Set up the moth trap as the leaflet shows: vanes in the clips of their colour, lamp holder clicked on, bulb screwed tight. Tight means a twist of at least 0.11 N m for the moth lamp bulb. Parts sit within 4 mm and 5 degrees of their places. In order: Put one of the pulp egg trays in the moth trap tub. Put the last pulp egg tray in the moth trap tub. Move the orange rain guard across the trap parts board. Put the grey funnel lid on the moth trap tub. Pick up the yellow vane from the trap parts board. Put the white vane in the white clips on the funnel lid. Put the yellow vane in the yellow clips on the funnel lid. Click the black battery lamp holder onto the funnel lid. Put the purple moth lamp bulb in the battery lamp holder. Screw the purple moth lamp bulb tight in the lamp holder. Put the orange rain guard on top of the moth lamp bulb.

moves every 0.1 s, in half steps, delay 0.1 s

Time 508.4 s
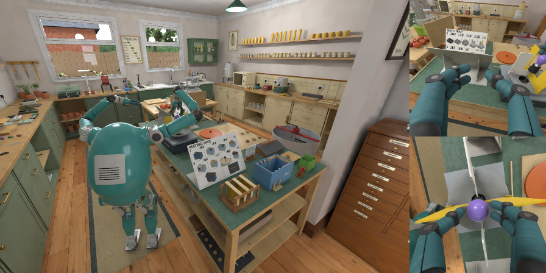C525 R440623614492598515588500547046t500468645i512531646m488531647e483594550 L347604643570536561566499425024t500521646i512480647m488480647e248627592

R499500504476500486500
R499500504483500491500
hold
R500500500498500498500
hold
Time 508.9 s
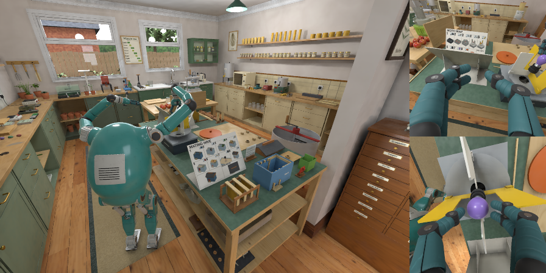C525 R440623614500600498588501547046t500468645i512531646m488531647e476584553 L347604643570536561566499425024t500521646i512480647m488480647e248627592

hold
R500500500500460500500t500501500m500499500
R500500500500418500500
R500500500500404502500
R500500500500402502500
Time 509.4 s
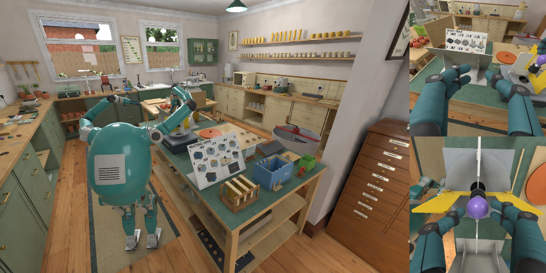C525 R440623614501600498564501577045t500469645i512531646m488530647e476585553 L347604643570536561566499425024t500521646i512480647m488480647e248627592

R500500500502402500500
R500500500502402500500
R500500500500402500500
R500502500500408500500m500499500
R500508500500442500500t500504499i500498500m500497499
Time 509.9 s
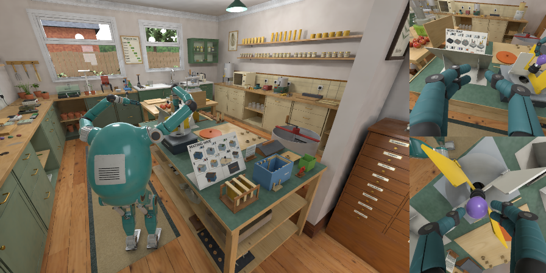C525 R440623614500600498479502598045t500469645i512531646m488530647e477586554 L347604643570536561566499425024t500521646i512480647m488480647e248627592

R500516500t500501500m500499500
R498512500t500503500m500497500
R500504500500500500500t500499500m500501500
R500500500t500499500m500501500
Rm500501500
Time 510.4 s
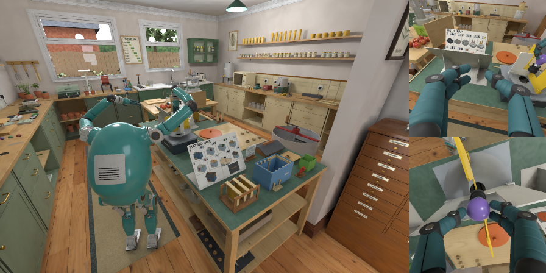C525 R440625614501600498462502592042t500470645i512529646m488529647e477587554 L347604643570536561566499425024t500521646i512480647m488480647e248627592

Rt500504500i500497500m500496500
Ri500496500m500495500
Rt500504500i500496500m500495500
Rt500499500i500496500m500501500
Rt500503499i500499500m500498499
Rt500507498i500497499m500495498
Rt500510498i500496499m500493499
Rt500507498m500495499
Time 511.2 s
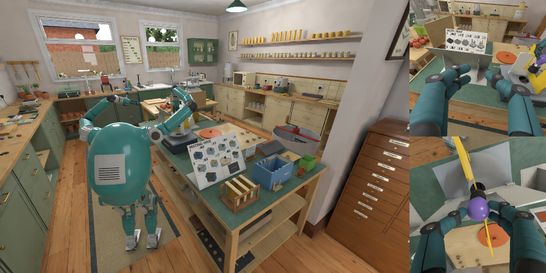C525 R440625614501600498462502593035t500473645i512525646m488526646e477587554 L347604643570536561566499425024t500521646i512480647m488480647e248627592

R500500500500506500500m500494499
R500500500500542500500
R500500500500582500500
R500500500498600500500
R500500500498602500500t500508499i500495499m500493499
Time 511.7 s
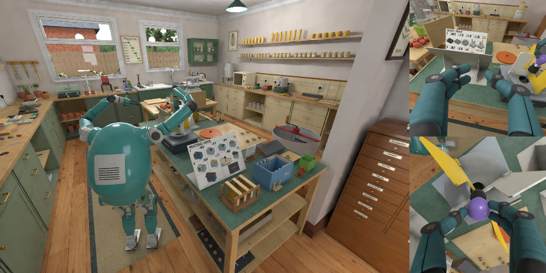C525 R440625614500600498511502599035t500473645i512525646m488526647e477586553 L347604643570536561566499425024t500521646i512480647m488480647e248627592

R500500500500602498500t500509498i500494499m500492498e500498500
R500500500500602498500
R502502500500602500500t500510497i500493498m500491498
R502500500500604500500
R500500500498602500500
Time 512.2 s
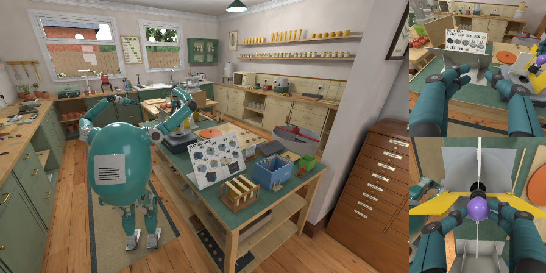C525 R440626614501600498588500547034t500474645i512525646m488526647e477585553 L347604643570536561566499425024t500521646i512480647m488480647e248627592

R500500502498602500500
R500500502500604500500
R500500500500604498500
R500500498500602498500
R500500500500594500500
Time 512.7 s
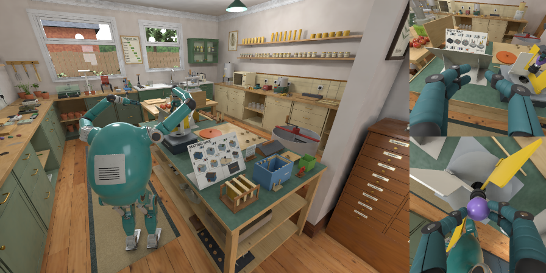C525 R440626614501600498593498463034t500474645i512525646m488526647e475582551 L347604643570536561566499425024t500521646i512480647m488480647e248627592

R500500500500558500500e498498500
R500500500500522500500
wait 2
Rt500508498i500495499m500494498
Rt500503500i500498500m500498500
R500498500t500499500i500501500m500501500
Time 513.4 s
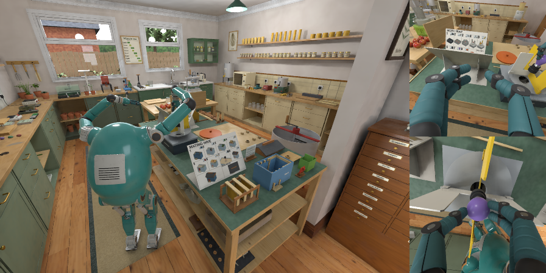C525 R440626614501600498574499433035t500473645i512525646m488526647e475582551 L347604643570536561566499425024t500521646i512480647m488480647e248627592

Rt500498500i500502500m500502500
Rt500497500i500503500m500503500
Rt500497500i500503500m500503500
hold
Ri500502500
R500498500t500499500
R500490500
R500482500500492500500i500501500
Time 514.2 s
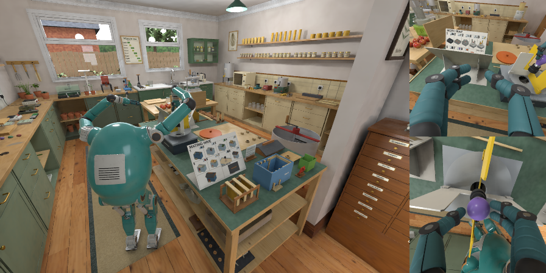C525 R440625614501600498574498433044t500469646i512530647m488530647e475581551 L347604643570536561566499425024t500521646i512480647m488480647e248627592

R500486500500454500500
R500496500500412500500
R500502500500394500500
R500500500500390500500
R500500500500388500500
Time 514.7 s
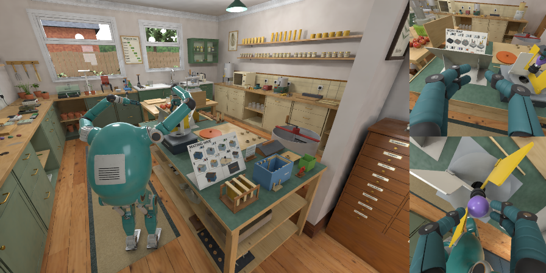C525 R440623614501600498600499491044t500469646i512530647m488530647e475582552 L347604643570536561566499425024t500521646i512480647m488480647e248627592

R500500500502388500500
R500502500502390500500
R500500498500390500500
R500500500500390500500
R500500500502388500500
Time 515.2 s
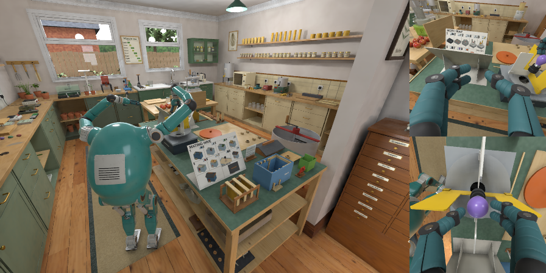C525 R440623614501600498558501581044t500469646i512530647m488530647e476585553 L347604643570536561566499425024t500521646i512480647m488480647e248627592

R500500500502388500500
R500500500500390500500
R500500500500390500500
R500500500500390500500
R500500500502388500500
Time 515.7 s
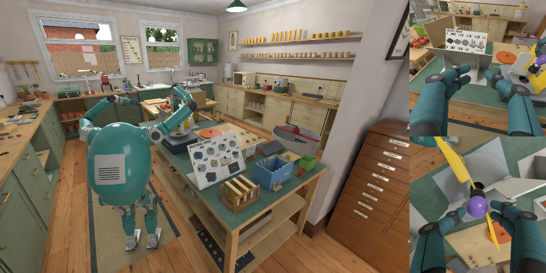C525 R440623614500600499459501591044t500469646i512530647m488530647e477586554 L347604643570536561566499425024t500521646i512480647m488480647e248627592

R500500500502388500500
R500502500500388500500
R500500500500390500500e503508507
R500500500502390500500
R500500500502390500500
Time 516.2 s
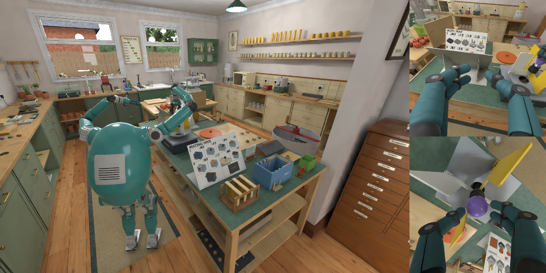C525 R440623614500600499401500511044t500469646i512530647m488530647e478588555 L347604643570536561566499425024t500521646i512480647m488480647e248627592

R500500500500390500500
R500500500500388500500
R500500500502388500500
R500500500502390500500
R500500500502390500500
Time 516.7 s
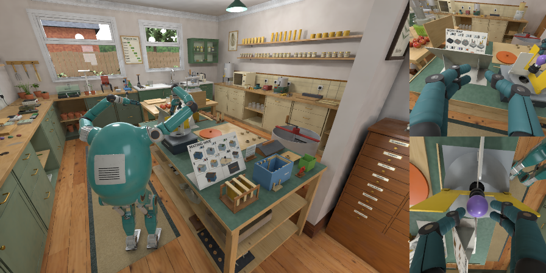C525 R440623614500600498441498419044t500469646i512530647m488530647e478589555 L347604643570536561566499425024t500521646i512480647m488480647e248627592

R500500500502390500500
R500500500500390500500
R500502500500396500500t500501500m500499500
R498510500502436500500i500499500
R500518500502476500500
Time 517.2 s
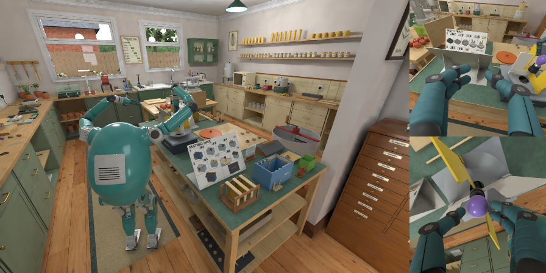C525 R440623614500600498533498406044t500469646i512530647m488530647e478589556 L347604643570536561566499425024t500521646i512480647m488480647e248627592

R500514500500496500500
R500506500i500499500
hold
hold
Rt500505500i500495500m500494500
hold
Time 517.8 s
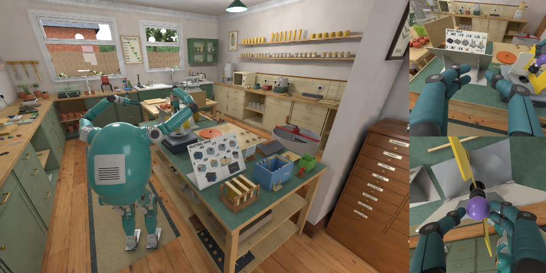C525 R440626614500600498537498407042t500470646i512529647m488529647e479590556 L347604643570536561566499425024t500521646i512480647m488480647e248627592

Rt500505500i500495500m500494500
Rt500502499i500499499m500499499
Rt500506498i500496499m500496499
Rt500510497i500493498m500494498
R500500500500526500500t500510497m500493498
R500500500500570498500t500510497i500492498m500492498e500502502
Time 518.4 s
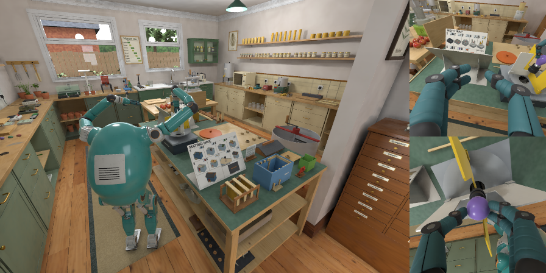C525 R440626614500600498530498405035t500474645i512526646m488525647e479590556 L347604643570536561566499425024t500521646i512480647m488480647e248627592

R500500500498600498500
R500500500498610500500
R500500500500610500500
R500500500498610500500
R500500500498610500500
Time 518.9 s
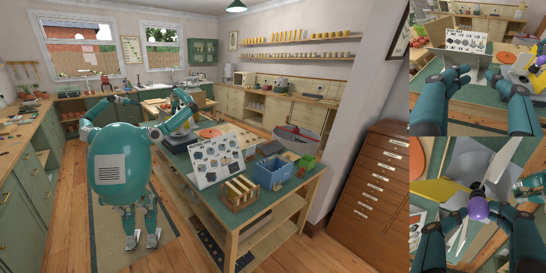C525 R440626614500600498437498423034t500474645i512526646m488525647e479590555 L347604643570536561566499425024t500521646i512480647m488480647e248627592

R500500500498610498500
R500500500498612498500e500500502
R498500500498610500500
R500500500500610500500
R500500500500610498500
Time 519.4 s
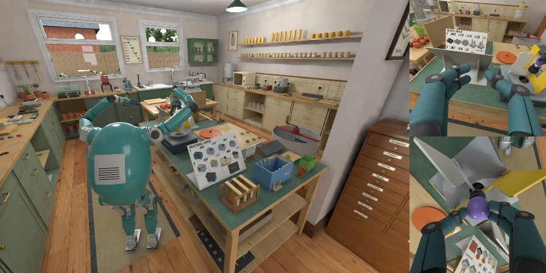C525 R440626614500600498401500515034t500474645i512526646m488524647e478589555 L347604643570536561566499425024t500521646i512480647m488480647e248627592

R498500500498612498500
R498500500498612500500
R500500500498612500500
R500500498498610500500
R500500498498610500500
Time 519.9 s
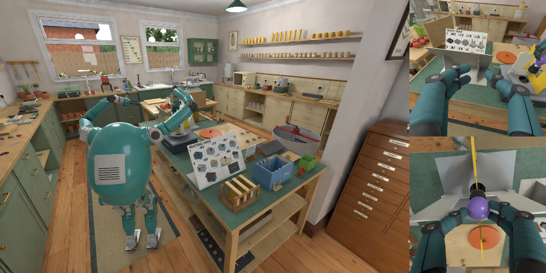C525 R440626614500600497463502593034t500474645i512526646m488524647e478587554 L347604643570536561566499425024t500521646i512480647m488480647e248627592

R500500500500612498500e500500500
R500500500498612498500
R500500500498610500500
R500498500500612500500
R500500500498610500500
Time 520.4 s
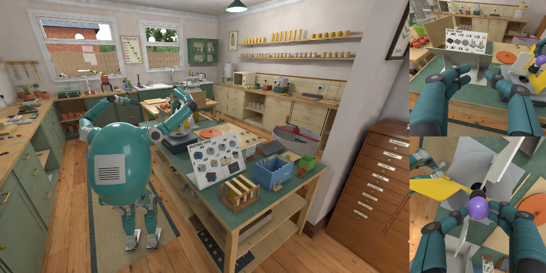C525 R440626614500600498553502585034t500474645i512526646m488524647e478587554 L347604643570536561566499425024t500521646i512480647m488480647e248627592

R500500500498610500500
R500500500498612500500
R500500500500610500500
R500500500500612498500e498496498
R500500500498612500500
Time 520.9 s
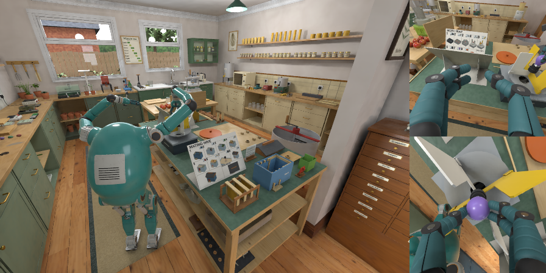C525 R440626614501600498599499486034t500474645i512526646m488524646e477585552 L347604643570536561566499425024t500521646i512480647m488480647e248627592

R500500500498610500500
R500498500500586500500
R500498500500542500500
hold
hold
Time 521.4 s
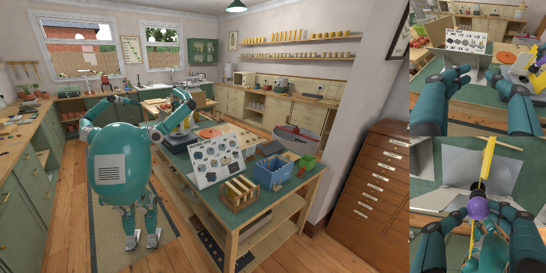C525 R440626614500600498574498433034t500474645i512526646m488524646e476583551 L347604643570536561566499425024t500521646i512480647m488480647e248627592

hold
Rt500505499i500496499m500496499
Rt500499500i500499500m500499500
R500498500t500499500i500502500m500502500
Rt500498500i500503500m500503500
Rt500497500i500504500m500504500
Ri500502500
Rm500503500
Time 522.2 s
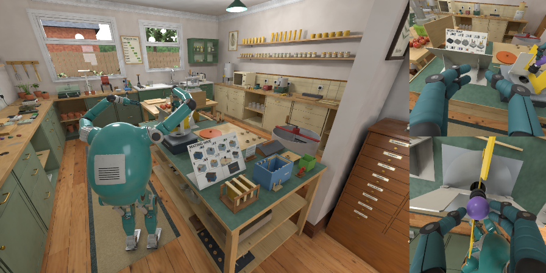C525 R440626614500600498574498433042t500469645i512530646m488529647e476583551 L347604643570536561566499425024t500521646i512480647m488480647e248627592

Ri500501500
R500494500
R500486500
R500484500500476500500
R500492500500432500500
R500498500500400500500
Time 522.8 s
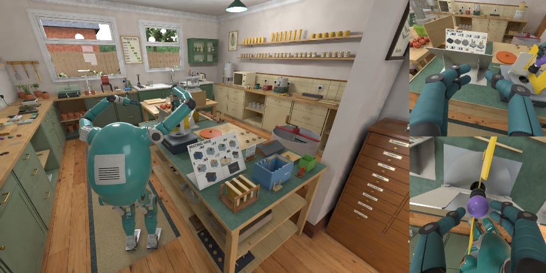C525 R440624614500600498583498444044t500469645i512530646m488530647e475582552 L347604643570536561566499425024t500521646i512480647m488480647e248627592

R500500500502392502500
R500500500502390502500
R500502500502388500500
R500500500500388500500
R500500500500388500500
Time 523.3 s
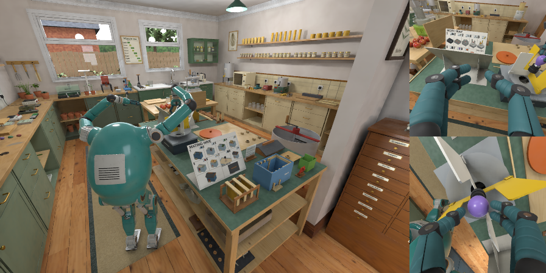C525 R440624614500600498591501542044t500469645i512530646m488530647e476585553 L347604643570536561566499425024t500521646i512480647m488480647e248627592

R500500500502388500500
R500502500502390502500
R500500500500390502500
R500500500500390500500e503510509
R500500500502390500500
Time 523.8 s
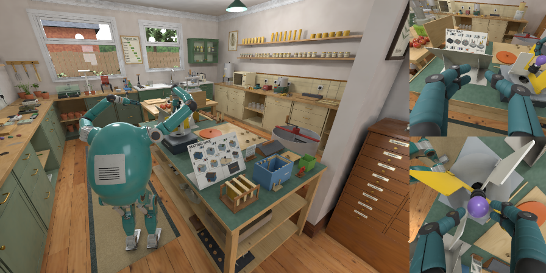C525 R440624614500600497510503599044t500469645i512530646m488530647e477586554 L347604643570536561566499425024t500521646i512480647m488480647e248627592

R500500500502388500500
R500500500502388500500
R500500500500390500500
R500500500500390502500
R500500500500388502500
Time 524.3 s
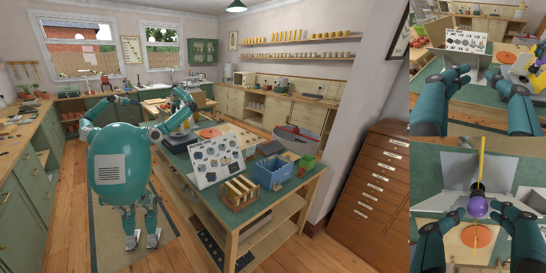C525 R440624614500600498419502559044t500469645i512530646m488530647e478588555 L347604643570536561566499425024t500521646i512480647m488480647e248627592

R500500500502388500500
R500500500502390500500
R500500500502390500500
R500500500500388500500
R500500500500388500500
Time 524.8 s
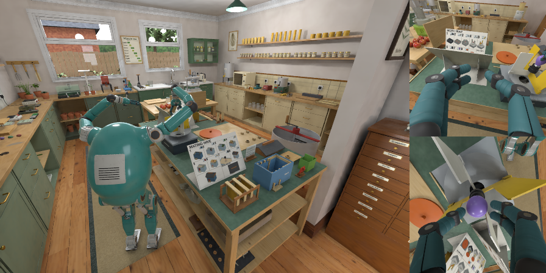C525 R440624614500600498408500460044t500469645i512530646m488530647e478588556 L347604643570536561566499425024t500521646i512480647m488480647e248627592

R498500500502388502500
R500500500502390502500
R500500500502390500500
R500500500502388500500e503510507
R500500500500388500500
